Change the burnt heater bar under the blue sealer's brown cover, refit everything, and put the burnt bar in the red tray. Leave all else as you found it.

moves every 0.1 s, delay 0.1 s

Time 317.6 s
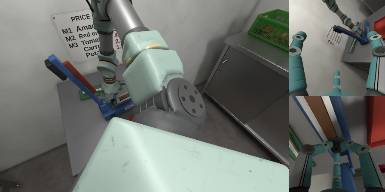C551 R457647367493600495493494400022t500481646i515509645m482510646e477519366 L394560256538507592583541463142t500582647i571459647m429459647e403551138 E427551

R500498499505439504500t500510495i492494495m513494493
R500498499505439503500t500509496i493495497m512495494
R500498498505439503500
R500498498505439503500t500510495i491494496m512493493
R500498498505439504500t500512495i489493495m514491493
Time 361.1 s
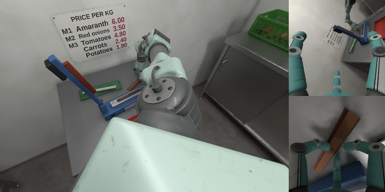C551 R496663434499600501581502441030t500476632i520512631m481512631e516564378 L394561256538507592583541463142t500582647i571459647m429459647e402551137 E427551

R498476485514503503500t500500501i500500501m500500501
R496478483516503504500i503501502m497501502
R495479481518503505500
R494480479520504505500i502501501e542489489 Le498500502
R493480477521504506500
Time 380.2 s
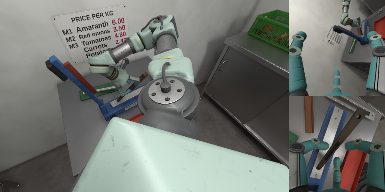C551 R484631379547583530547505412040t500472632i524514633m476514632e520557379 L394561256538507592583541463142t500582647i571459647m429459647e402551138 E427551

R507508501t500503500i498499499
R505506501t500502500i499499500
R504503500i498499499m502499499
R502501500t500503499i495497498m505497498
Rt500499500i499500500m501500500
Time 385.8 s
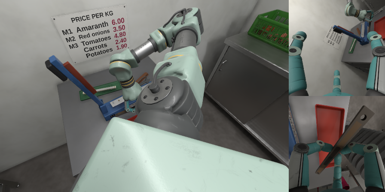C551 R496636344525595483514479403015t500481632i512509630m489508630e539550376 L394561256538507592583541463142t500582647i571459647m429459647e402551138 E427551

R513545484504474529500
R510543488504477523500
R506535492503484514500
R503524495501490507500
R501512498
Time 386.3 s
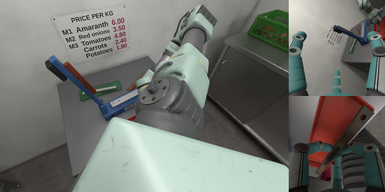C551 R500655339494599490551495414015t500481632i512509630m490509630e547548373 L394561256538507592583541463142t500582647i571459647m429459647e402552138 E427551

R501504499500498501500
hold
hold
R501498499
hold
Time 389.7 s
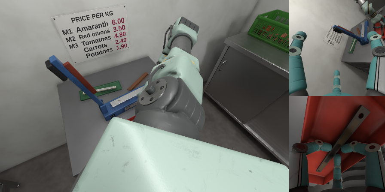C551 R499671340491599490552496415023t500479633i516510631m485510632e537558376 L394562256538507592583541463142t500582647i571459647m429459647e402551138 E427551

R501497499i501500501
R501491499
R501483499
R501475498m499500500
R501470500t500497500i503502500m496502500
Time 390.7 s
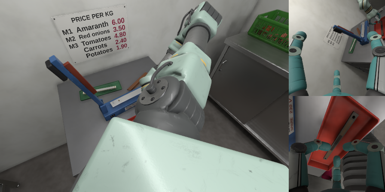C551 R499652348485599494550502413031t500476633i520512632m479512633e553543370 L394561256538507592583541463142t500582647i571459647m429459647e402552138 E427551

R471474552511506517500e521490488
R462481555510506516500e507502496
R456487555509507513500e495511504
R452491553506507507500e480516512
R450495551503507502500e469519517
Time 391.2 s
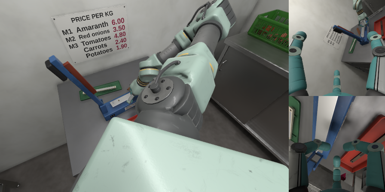C551 R483644370465593509540523411032t500476633i521512632m479512633e557541368 L393562256538507592583541463142t500582647i571459647m429459647e402552138 E427551

R447499550501507498500e458520519
R445502548500507495500
R444506546497506490500
R443509543494506485500
R446512535492505483500
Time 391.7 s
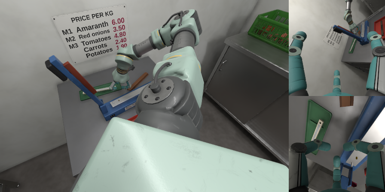C551 R459646393474596511532519407032t500476633i521512632m479512633e538552376 L394561256538507592583541463142t500582647i571459647m429459647e402551138 E427551

R450515528493504483500e415531504
R455517522494503485500
R459519516496503488500
R467519510497502492500
R479516504499502496500
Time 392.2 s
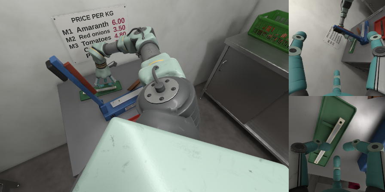C551 R436656404499600500529500404032t500476633i521512632m479512633e496568376 L394562256538507592583541463142t500582647i571459647m429459647e403552138 E427551

R489509501
R496504499
R500500499501500500500
R501499499
hold
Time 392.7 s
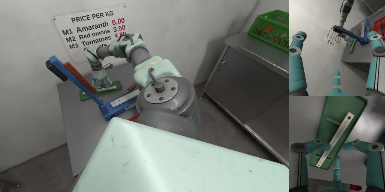C551 R433658405500600500528500404032t500476633i521512632m479512633e490571374 L394562256538507592583541463142t500582647i571459647m429459647e402552138 E427551

hold
R501501499
R501504499
R501511499
R501516500
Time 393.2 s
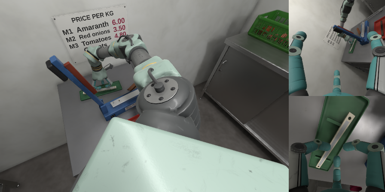C551 R433660405500600500528500404032t500476633i521512632m479512633e490571374 L394562256538507592583541463142t500582647i571459647m429459647e403552138 E427551

R501520500
R501520500
R500516499
R500510499
R501504498
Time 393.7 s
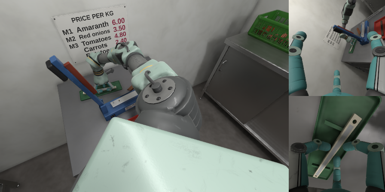C551 R433669405500600500528500404032t500476633i521512632m479512633e486577371 L394562256538507592583541463142t500582647i571459647m429459647e403552138 E427551

hold
hold
Rt500505500i496498500m504498500
hold
R501498499500501500500t500505500i496498500m504498500
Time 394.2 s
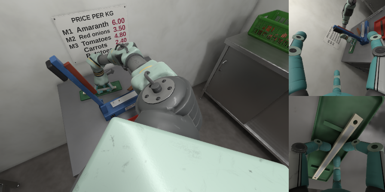C551 R433670405500600500528500404026t500479633i518511633m482511633e486578370 L394562256538507592583541463142t500582647i571459647m429459647e403552138 E427551

Rt500504500i496497500m504497500
Rt500500499i498499499m501499499
Rt500501498i496497497m504497497
Rt500504496i494496495m506496495
hold
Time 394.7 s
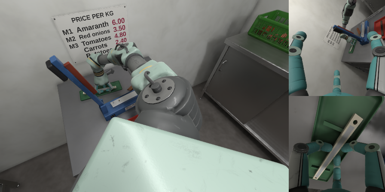C551 R433670405500600500527500404020t500480632i515509631m485509631e486578370 L394562256538507592583541463142t500582647i571459647m429459647e403552138 E427551

Rt500506498i495496498m505496498
Ri497496498
Rt500505498i498496499m502496499
hold
hold
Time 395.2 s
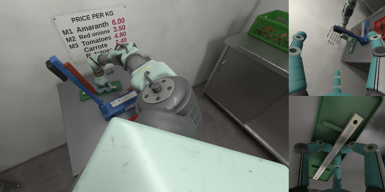C551 R433670405500600500527500404018t500481632i513509631m487509631e486578370 L394562256538507592583541463142t500582647i571459647m429459647e403552138 E427551

hold
hold
R501497498t500505497i498495498m502495498
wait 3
R501492498
R502486498
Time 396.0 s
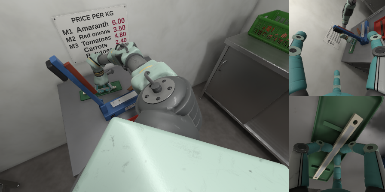C551 R433670405500600500527500404018t500481632i513509631m487509631e486578370 L394562256538507592583541463142t500582647i571459647m429459647e403552138 E427551

R505477497500499500500i499495498m501495498
R512471496500498500500
R524464492500495500500
R539460488500493500500
R552458484499491500500
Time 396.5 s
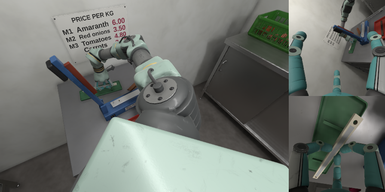C551 R437660404500600500530500404018t500481632i513509631m487509631e494571375 L394562256538507592583541463142t500582647i571459647m429459647e403552138 E427551

R561460482498490499500
R566465480498489499500
R568471479498488499500i500495499m500494498
R569477478498488499500
R569483478498489499500
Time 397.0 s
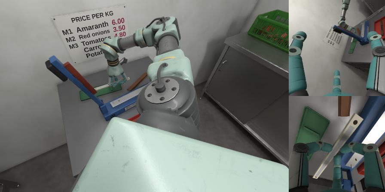C551 R466643396501600499546498411018t500480632i513508631m487508631e531554377 L394562256538507592583541463142t500582647i571459647m429459647e402552138 E427551

R562492480498491499500
R552500484498494500500e538486488
R535507489499496500500e522495492
R520509493
R508506497
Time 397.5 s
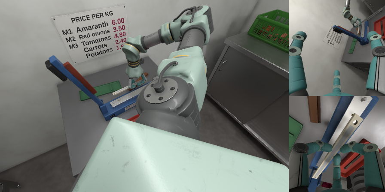C551 R489641389502600497556496417018t500480632i513508632m486508631e547548373 L394561256538507592583541463142t500582647i571459647m429459647e402552138 E427551

R503502498
hold
hold
hold
R501501499500499500500
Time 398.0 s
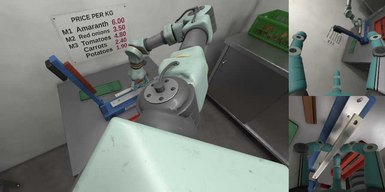C551 R491643389502600497556496417018t500480632i513508632m486508631e548547372 L394561256538507592583541463142t500582647i571459647m429459647e402551138 E427551

R501505499
R501510499
R502514500500499501500
R502513500
R501510499
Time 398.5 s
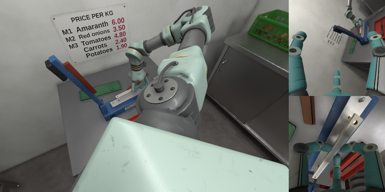C551 R491647389502600497557496418018t500480632i513508632m486508631e546548373 L394561256538507592583541463142t500582647i571459647m429459647e402551138 E427551

R501506498
R500506498500500500500
R501507499
R501509499
R501509499
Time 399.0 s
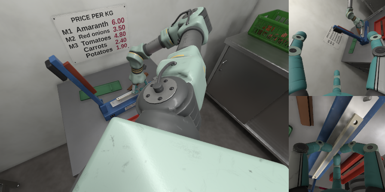C551 R491651389501600496558496418018t500480632i513508632m486508632e544550374 L394561256538507592583541463142t500582647i571459647m429459647e402551138 E427551

R500507498
R500503499
hold
hold
hold
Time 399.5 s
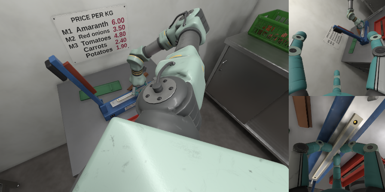C551 R491654389501600496558496418018t500480632i514508632m486508631e543551374 L394561256538507592583541463142t500582647i571459647m429459647e402551138 E427551

Rt500503498i500497499m500498499
Rt500501500i499500500m501500500
Rt500498500i501501500m499501500
Rt500497500i503501500m497501500
Ri503501500m497501500
hold
Rt500501500i503501500m498501500
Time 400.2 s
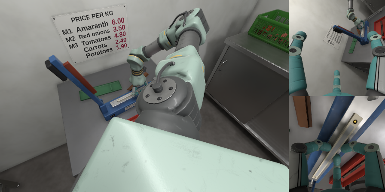C551 R491654389501600496558496418023t500477632i515509632m484509632e543551374 L394561256538507592583541463142t500582647i571459647m429459647e402551138 E427551

Rt500501500m498501500
R501498499
R501496499i501501501m498501501
R501491499
R501484499
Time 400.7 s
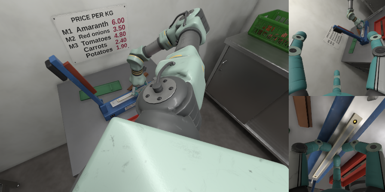C551 R492653389501600496558496418027t500478632i518511633m481511632e543550374 L394561256538507592583541463142t500582647i571459647m429459647e402551138 E427551

R501477501502499500500t500492500i507504500m493504500
R501474504504498501500m493504500
R502476513511496502500
R504482524520495503500
R505489536526493503500i502501500
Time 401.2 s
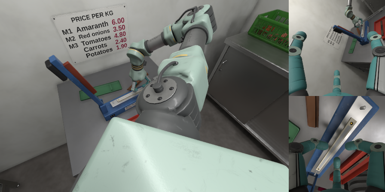C551 R492644394499600509561507421043t500470632i525515633m475515632e549546372 L394561256538507592583541463142t500582647i571459647m429459647e402551138 E427551

R505497544527491502500e503501499
R505506551520488500500e497505502
R505515557511486498500
R506519556499487496500
R506519547489490495500
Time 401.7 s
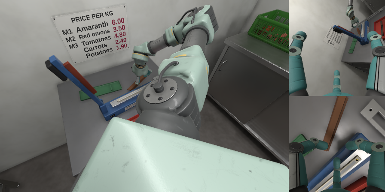C551 R494648418496595532574525437044t500470632i526515633m474515633e546549373 L394561256538507592583541463142t500582647i571459647m429459647e402551138 E427551

R505517538482492495500
R502515529481494497500
R502515523483495498500
R502515520486495498500
R501514515490496498500
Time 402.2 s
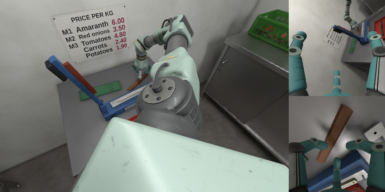C551 R496656430499600507580505440044t500470632i526515633m474515633e532556377 L394561256538507592583541463142t500582647i571459647m429459647e402551138 E427551

R500512510494497499500
R501508505
hold
hold
hold
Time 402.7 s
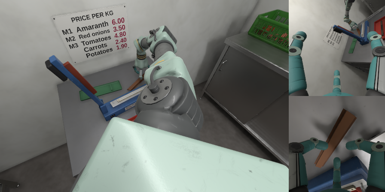C551 R496661434500600500582500443044t500470632i526515633m474515633e518566377 L394561256538507592583541463142t500582647i571459647m429459647e402551137 E427551

hold
R500501499
R500504499
R500511499
R501516498500499500500
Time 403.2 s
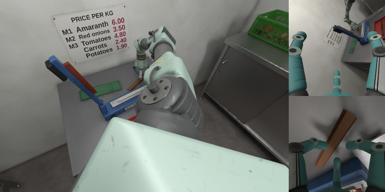C551 R496663435500600500582500443044t500470632i526515633m474515633e517568377 L394561256538507592583541463142t500582647i571459647m429459647e402551138 E427551

R501520498
R501520498
R501516499
R500510498
R501504498501500500500
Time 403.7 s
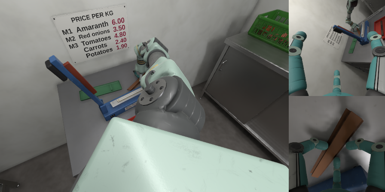C551 R496671435500600500583500444044t500470632i526515633m474515633e511576375 L394561256538507592583541463142t500582647i571459647m429459647e402551138 E427551

R501500498
hold
Rt500502500i497498500m503498500
Rt500510500i496497500m504498500
Rt500506500m504498500
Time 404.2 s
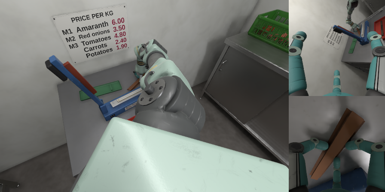C551 R496672435500600500583500444041t500471632i525515632m476514632e510578375 L394561256538507592583541463142t500582647i571459647m429459647e402551138 E427551

Rt500504500i496498500m504498500
Rt500497500i496497500m499500500
Ri496497500m499500500
Rt500500499i499499499m501499499
Rt500503499i498499498m505497498
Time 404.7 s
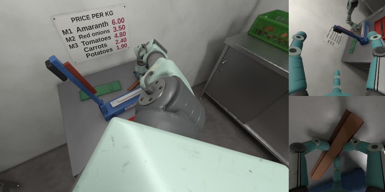C551 R496672435500600500583500444035t500473633i520512633m477513633e510578375 L394561256538507592583541463142t500582647i571459647m429459647e402551138 E427551

Rt500504498i497498497
Rt500504499m505497498
hold
Rt500504499i498498499
hold
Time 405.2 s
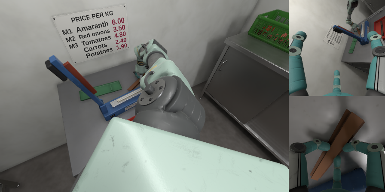C551 R496672435500600500583500444030t500475632i519512631m482512631e510578375 L394561256538507592583541463142t500582647i571459647m429459647e402551138 E427551

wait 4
R500489498
R501480498
R501472496500501500500t500504498i499497500m501497499
R500470491500502501500
R499466482500504501500
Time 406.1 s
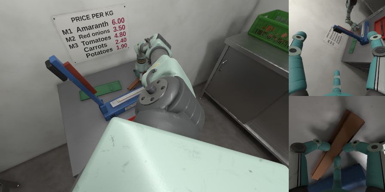C551 R496667434500600500582500443030t500475632i519512631m482512631e515571376 L394561256538507592583541463142t500582647i571459647m429459647e402551137 E427551

R499462474500506500500
R498459463500509500500
R497459454499512500500
R495461445499514500500
R495466439500514500500
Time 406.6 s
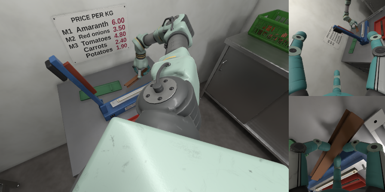C551 R495651422500600501576500435030t500475632i519512632m482512631e534554376 L394561256538507592583541463142t500582647i571459647m429459647e402551137 E427551

R494477436500514500500e534487489
R495489435500513500500e524493491
R495504444499511500500e511500496
R497516458499508501500
R498521474499505501500
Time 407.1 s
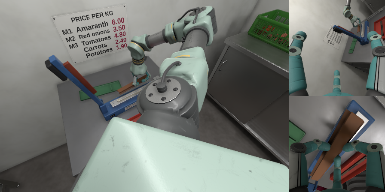C551 R492642396501600502560501420030t500475632i519512632m482512631e549548372 L394561256538507592583541463142t500582647i571459647m429459647e402551138 E427551

R499519486499503500500
R500511494
R501504497
Ri499496499m500496499
hold
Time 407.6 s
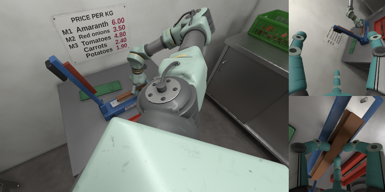C551 R492650389501600501556500417030t500475632i519512632m482512631e547550372 L394562256538507592583541463142t500582647i571459647m429459647e402551138 E427551

hold
hold
hold
hold
R499499500
hold
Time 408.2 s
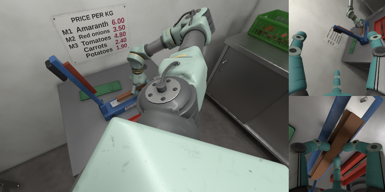C551 R492650389500600501556500417030t500475632i519511632m481511631e547550373 L394561256538507592583541463142t500582647i571459647m429459647e402551138 E427551

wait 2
R501499498
R502500498
R502502498
R501503499
R500506499
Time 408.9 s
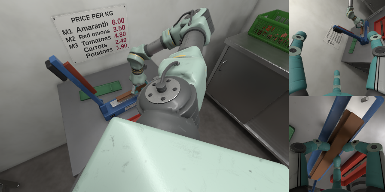C551 R492651389500600501556500417030t500475632i519511632m481511631e546550373 L394561256538507592583541463142t500582647i571459647m429459647e402551138 E427551

R501508499
R501508498
R501505499t500503498i499498499m500497499
Rt500501500i500499500m500499500
Rt500499500i501500500m499500500
